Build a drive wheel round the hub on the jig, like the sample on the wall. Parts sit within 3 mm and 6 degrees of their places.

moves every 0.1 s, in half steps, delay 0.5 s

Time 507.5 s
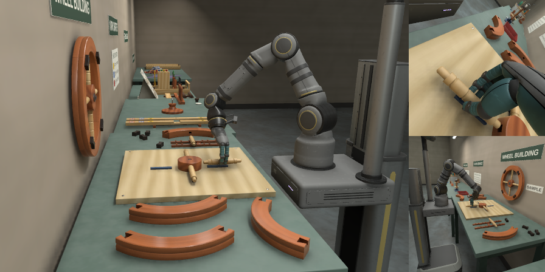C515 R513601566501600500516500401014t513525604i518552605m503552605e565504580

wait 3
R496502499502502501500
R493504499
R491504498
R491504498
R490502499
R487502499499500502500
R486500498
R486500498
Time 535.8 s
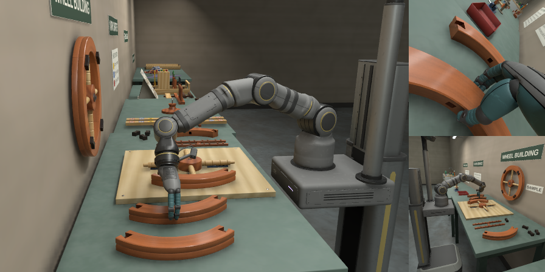C515 R478605472500600500515500401041t513510605i518563605m503564605e537533531

hold
Rt503535489m500487496
Rt503534489i499479494
hold
R499486502t503533490i499480494m500488496
R499460502
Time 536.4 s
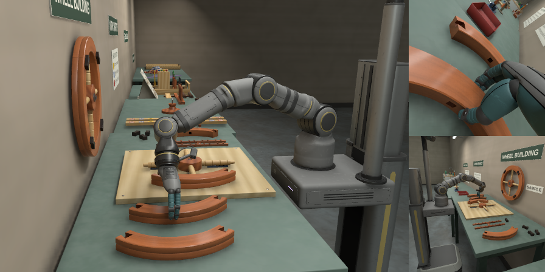C515 R478605473500600500515500401039t513512605i518563605m504563605e537533531

R495426509500508500500t503532491
R490396523500524500500i499480495m500488497e532438509
R478392553500542500500t502531491i499481495
R461408588500558500500
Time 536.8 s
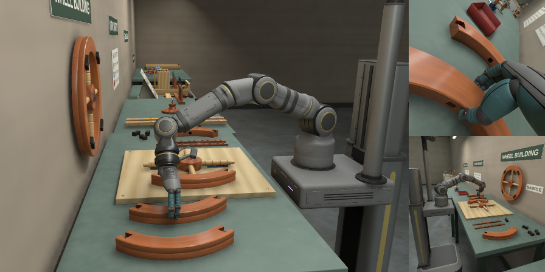C515 R478605473500600500515500401039t513512604i518563605m504563605e537533531

R447438618500568500500
R438464637500572500500
R435480645500574500500t502530492m501489497
R433490646500574500500
